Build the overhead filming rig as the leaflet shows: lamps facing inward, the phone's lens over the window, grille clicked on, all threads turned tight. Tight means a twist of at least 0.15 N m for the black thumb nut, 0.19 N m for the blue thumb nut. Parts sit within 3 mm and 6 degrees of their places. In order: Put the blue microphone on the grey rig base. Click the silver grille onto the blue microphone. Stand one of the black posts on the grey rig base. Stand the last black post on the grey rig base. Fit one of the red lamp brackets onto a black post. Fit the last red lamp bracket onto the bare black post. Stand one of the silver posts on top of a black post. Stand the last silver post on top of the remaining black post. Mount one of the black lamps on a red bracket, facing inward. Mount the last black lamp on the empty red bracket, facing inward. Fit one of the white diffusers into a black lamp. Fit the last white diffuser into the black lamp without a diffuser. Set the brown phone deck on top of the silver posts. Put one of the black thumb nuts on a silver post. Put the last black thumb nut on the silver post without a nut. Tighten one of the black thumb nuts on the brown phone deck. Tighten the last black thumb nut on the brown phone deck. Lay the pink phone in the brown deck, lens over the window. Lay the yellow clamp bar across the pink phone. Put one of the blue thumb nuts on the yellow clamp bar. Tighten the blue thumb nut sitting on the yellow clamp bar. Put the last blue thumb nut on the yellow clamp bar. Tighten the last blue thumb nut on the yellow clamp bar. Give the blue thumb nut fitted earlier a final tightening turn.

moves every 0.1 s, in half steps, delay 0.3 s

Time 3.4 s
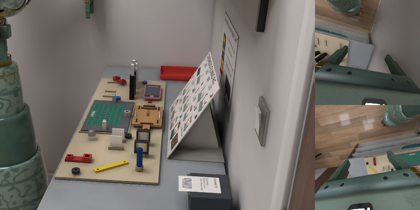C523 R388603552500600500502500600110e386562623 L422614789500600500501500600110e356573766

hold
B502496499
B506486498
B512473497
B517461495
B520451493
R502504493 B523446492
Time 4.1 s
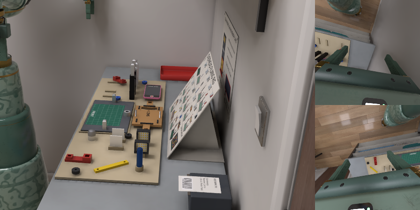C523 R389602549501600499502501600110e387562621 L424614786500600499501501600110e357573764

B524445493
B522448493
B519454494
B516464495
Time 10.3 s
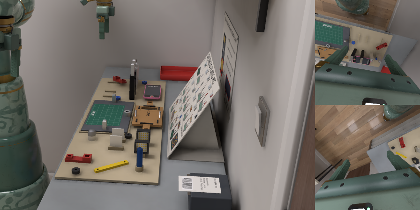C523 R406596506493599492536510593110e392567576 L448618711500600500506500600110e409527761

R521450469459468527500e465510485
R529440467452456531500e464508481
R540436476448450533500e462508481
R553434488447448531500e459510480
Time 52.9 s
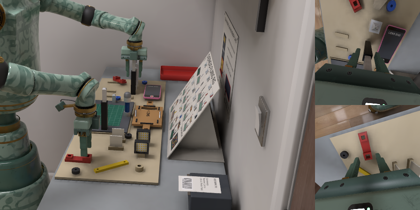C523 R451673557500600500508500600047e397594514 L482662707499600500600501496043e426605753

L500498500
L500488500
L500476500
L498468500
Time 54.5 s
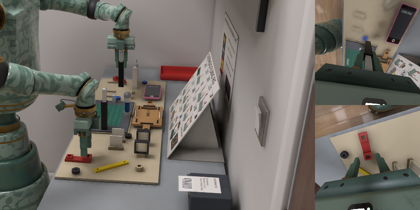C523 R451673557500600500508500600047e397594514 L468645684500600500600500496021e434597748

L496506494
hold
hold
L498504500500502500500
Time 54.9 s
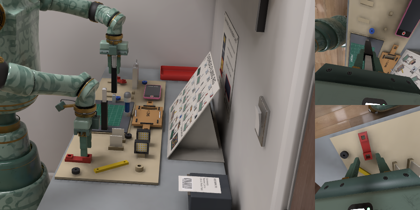C523 R451673557500600500508500600047e397594514 L462648675500600500600500496021e437599743

L498508500
L500508500
L500506500
L500506500e498512498
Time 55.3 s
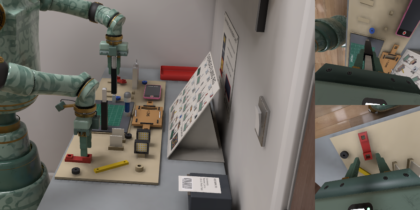C523 R451673557500600500508500600047e397594514 L462649675500600500600500495021e437599743

L498506500
L498508500
L500506500
L500506500
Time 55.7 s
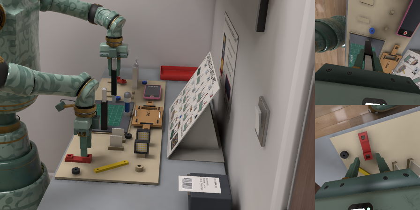C523 R451673557500600500508500600047e397594514 L462651675500600500600500495021e436601742

hold
hold
L500492500
L500482500
L500482500
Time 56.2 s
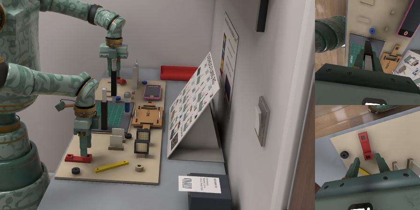C523 R450673557500600500508500600047e397594514 L462651675500600500600500495021e436602742

hold
hold
hold
L498502500
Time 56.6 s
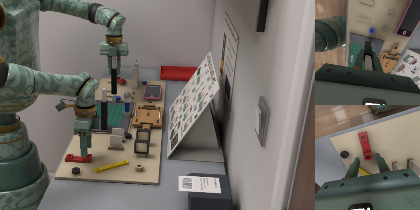C523 R451673557500600500508500600047e397594514 L462649675500600500600500495021e437600742

L498504502
L498506502
L498506500
L498508500
L500508500
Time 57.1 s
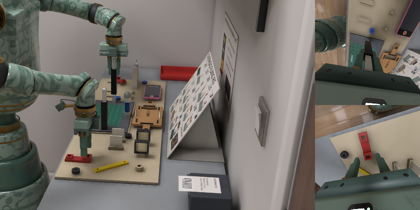C523 R451673557500600500508500600047e397594514 L462649675500600500600500495021e436600743

L500506500
L500506500
hold
hold
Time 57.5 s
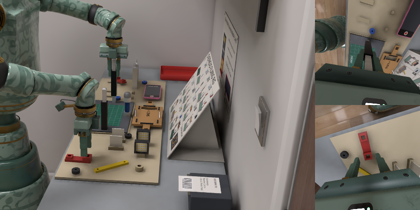C523 R451673557500600500508500600047e397594514 L462651675500600500600500495021e436602743

hold
R500522500 L498512500
R502544502 L498524500
R500540502 L500530500
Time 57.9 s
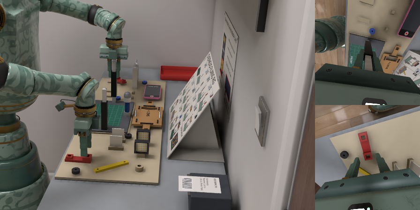C523 R451673557500600500508500600047e397594514 L462652675500600500600500495021e436602742

R500520500 L500528500
R498508500500500500500 L498520500
R498504500 L498510500
L500504500
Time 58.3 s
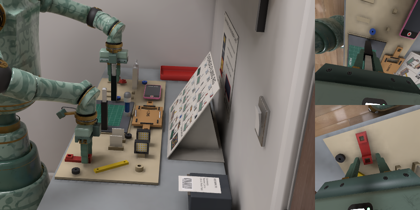C523 R451680557500600500508500600047e398597515 L462657675500600500600500495021e435605742

hold
hold
R500500500500500500460
R500500500500500500460
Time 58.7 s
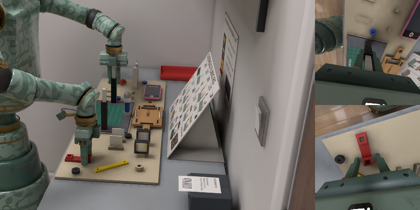C523 R451681557500600500508500600047e399598516 L462659675500600500600500495021e434606742

R500498500500500500460
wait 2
R500500500
R500500500500500500475
hold
L500502500500500500521
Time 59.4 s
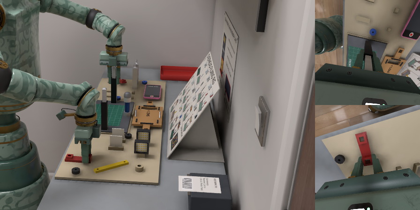C523 R451681557500600500508500600025e399598516 L462659675500600500600500495021e434606742

hold
hold
hold
R500498500 L498498500
R500490500 L498492500
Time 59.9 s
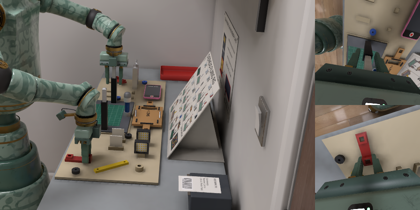C523 R451681557500600500508500600026e399598516 L462659675500600500600500495042e434607742

R500476504 L500480502
R501456518 L500462502
R504438534 L498446504500500498506
R509424552 L497440518498494498500
R509418564500498500500 L498446538498488498500e486470537
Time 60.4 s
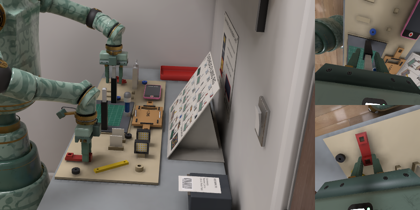C523 R451679557500600500508500600026e398597515 L462658675500600500600500495042e434606742

R510416572 L497472566494482496500
R512416574 L494500586492476496500
R512418576 L493518596492472496500
R512420576500498502500 L495524596492472494500
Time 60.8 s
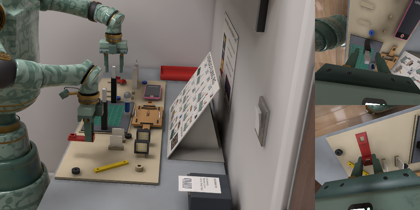C523 R452664567501600500507500600026e403593517 L462646679501600499600499499048e434598747

R512422576 L495528594492474494500
R512428575500498500500 L495532592490474497500
R512446570 L495534592490474497500
R509468562 L497536592490474497500
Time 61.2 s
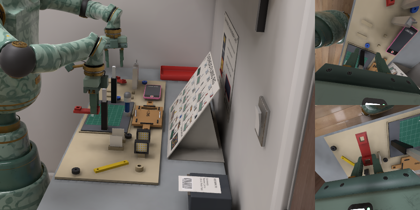C523 R455646583500600500507500600026e414586523 L461648698506600493598496518048e419598763

R507490554502500500500 L497540590490474497500
R506504546 L494542588490474497500
R503506528 L494544588490474497500
L496546586490476499500
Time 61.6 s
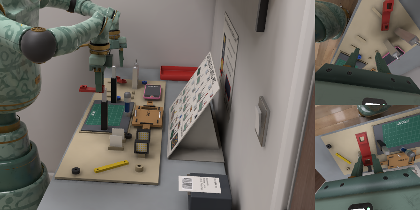C523 R457635598500600500506500600026e426580533 L460656718510599487593496537048e402594774

L496546578490478499500
R500500498 L496542570492480498500
R500500498500498500500 L497532554494484498500
L498522536496490498500
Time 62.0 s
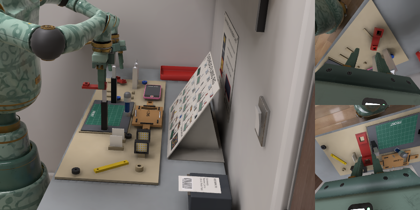C523 R458635604500600500506500600026e429580537 L460666737514597482584498554048e391588779

L497510516
L498502504500498500500
hold
hold
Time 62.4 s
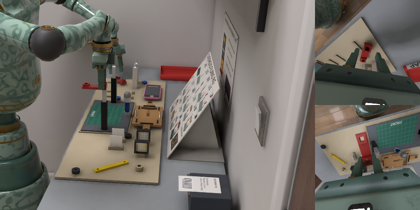C523 R458635604500600500505499600026e429580537 L459673749517596479577500564048e388587780

R501500520 L498502498486508501500
R502502536500498498500 L498504496472512499500
R502504538 L500510496474510499500
R499504528502498500500 L504514494484506499500
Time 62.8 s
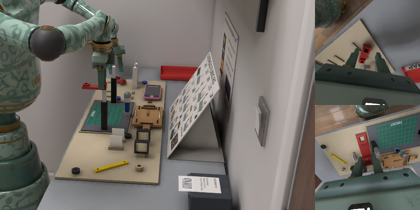C523 R458635604500600500505500600026e429580537 L459674749518596479576500564048e388587780

R499504516 L503520490
R498504508 L503526488498502500500
R500504504 L503524490
R500504502 L502516494
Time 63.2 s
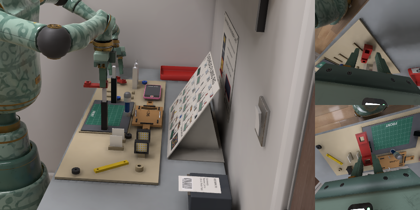C523 R459636611501600500504500600026e433580543 L459676748516591462581510558048e388589780

R500506500 L500506496
R498506498 L500502498500498500460
R498508500 L500500498500500500460
R498508500 L500500500500500500463
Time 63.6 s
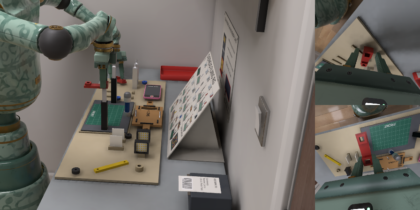C523 R459638612501600501503499600026e433581543 L460681746515591461581511557048e390593779

hold
L500498500
L498490500
L498476498502502498500
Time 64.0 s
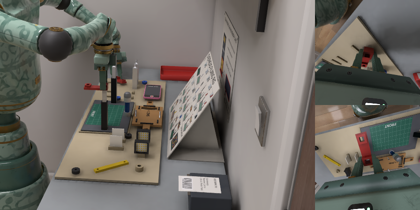C523 R459639612501600501503499600026e433582544 L460681746515591461581511557026e390593778

L499458486504512498500
L498446470508524496500
L498442454512540493500
L497442442516550491500
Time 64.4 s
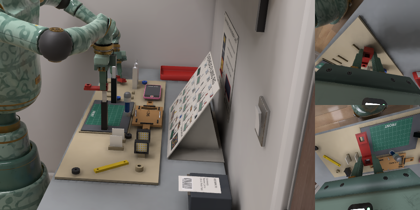C523 R459640612501600501503499600026e433582543 L460679746516591462581510557026e390591779

R500500500 L497444436516556493500
L497446436516556493500
L497448434514558495500
L499448434512558495500
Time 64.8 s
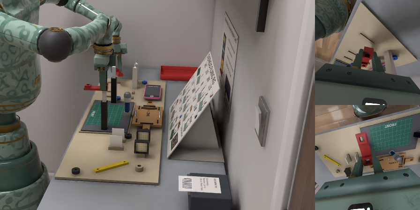C523 R459639612501600501503499600026e433582543 L459667737510593466594502534026e391589779

L499450434512560495500
L497452432510560497500
L497454432510560499500
L497454432508562500500
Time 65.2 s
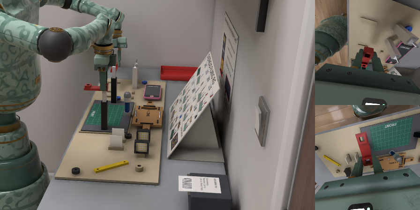C523 R459640612501600501503499600026e433583544 L459656723502596474600496492026e398592777

L497456432506562502500
L497458432504562504500
L496460430504562504500
L496460430502564506500
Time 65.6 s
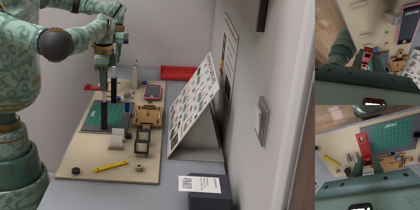C523 R459640612501600501503499600026e433583544 L459646709493598482586497449026e410596770

L496462430500564508500
L496466430498564508500
L496480430498562508500
L497496432496560508500
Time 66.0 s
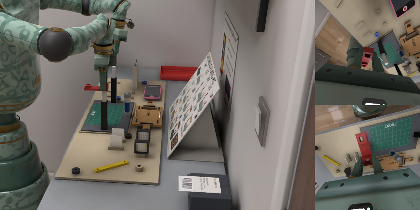C523 R459640612501600501503499600026e433582544 L458637694484598490553501415026e426595758

L495512448496546508500
L496520466496530506500
L497516484498514502500
L498506496498504500500
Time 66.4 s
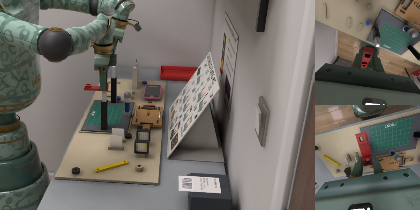C523 R459640612501600501503499600026e433582544 L458633680475597499509502400026e438593743

hold
L500498500500500500500
hold
R498500500
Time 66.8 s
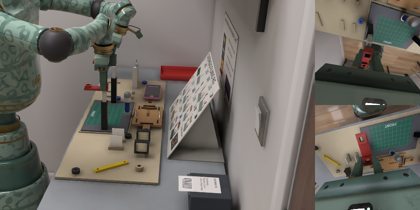C523 R459640612501600501503499600026e433583544 L457636675472596501495500400026e440595738

R498512500 L508500502
R500526500 L516500501
R500532500 L518502501
R500532500 L512504499502502500500
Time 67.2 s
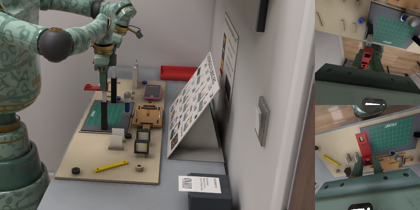C523 R459640612501600501503499600026e433583544 L457636675472596501495500400026e440595738

R498530500 L506504500
R498530500 L504504500
R498522500 L502504500
R498512500 L500506500
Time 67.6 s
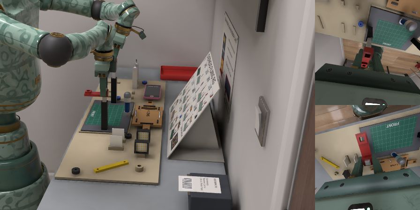C523 R459646612501600501503499600026e433587544 L461637675472596502494501400026e441595737

L498506500
R500502500500500500520 L498508500
L500508500
R500500500 L500508500
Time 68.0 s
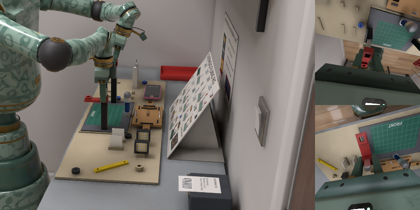C523 R459651612501600501503499600026e432590544 L461638675472596503494501400026e441596736

R498490500
R498478500
R498458500
R500438500500500500496
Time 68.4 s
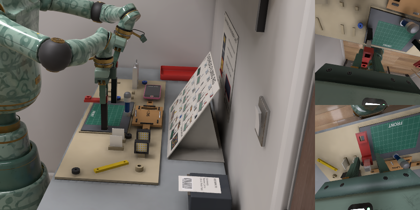C523 R459651612500600501503499600046e432590544 L461640675472596502494501400026e441598736

R506426492
R513430479
R528452457
R543476434e478496467
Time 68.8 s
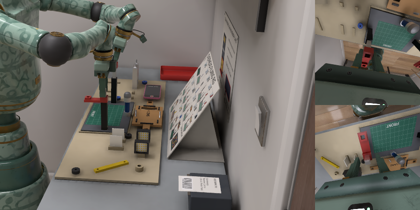C523 R459643612501600501503499600041e433584544 L461640675472596502494501400026e441598736

R550502423e476516467
R552524423498502500500
R550538425
R548546427
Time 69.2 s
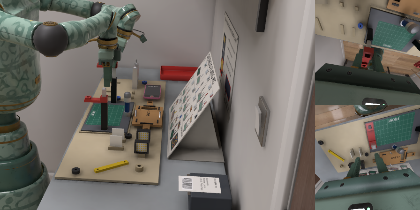C523 R465632603501600501503499600042e430578539 L461640675472596502494501400026e441598736

R549550429
R547552432
R545554434
R545556434500502498500
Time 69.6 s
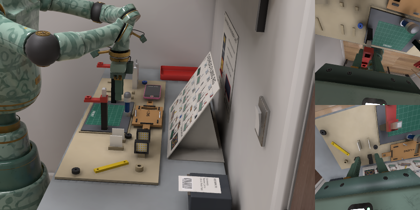C523 R476639587500600501504499600042e426584534 L461640675472596502494501400026e441598736

R545558436
R543558438
R534548452498500498500
R522534467
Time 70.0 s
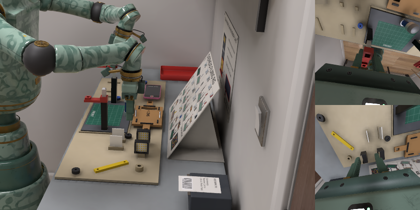C523 R486651573500600501505499600042e425590534 L461640675472596502494501400026e441598736

R511516485
R504504496
hold
R500500500
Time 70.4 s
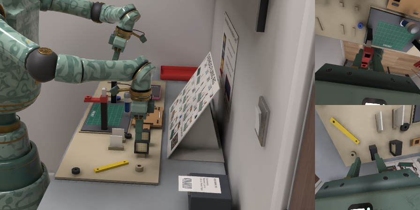C523 R493661562500600501505499600042e426595537 L461640675472596503494501400026e441598736

L498502500
L498514500
L498526500
L500532500
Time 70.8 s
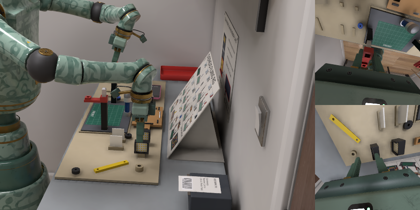C523 R494662561501600500505500600042e426596537 L461640675472596502494501400026e441598736

L500532500
L498532500
L498530500
L500522500
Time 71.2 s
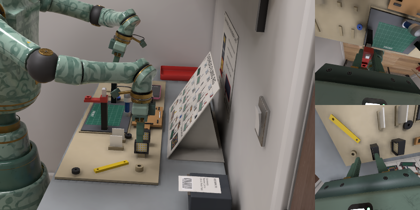C523 R494662561501600500505500600042e426596537 L461646675472596503494501400026e440601735

L500512500
hold
L500502500500500500520
hold
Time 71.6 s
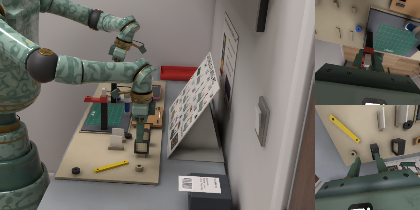C523 R494662561501600500505500600042e426596537 L461651675472596502494501400026e438606735

hold
L498498500
L498496500
L498490502
